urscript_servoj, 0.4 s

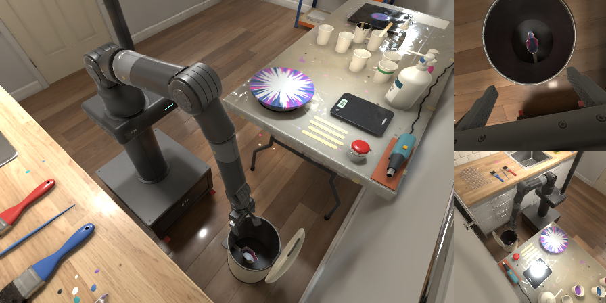R joints -3 73 0 93 5 4 -4, 638 30 491, 17 1 -98, 4 -100 -1, 110. Camera 827 -291 1457, -40 46 -80, 77 64 -1
servoj([-0.0496, 1.2655, -0.0006, 1.6267, 0.0789, 0.0736, -0.0700])
rq_move(1)

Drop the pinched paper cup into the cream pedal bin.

servoj([-0.0503, 1.2224, -0.0007, 1.6776, 0.0788, 0.0711, -0.0687])
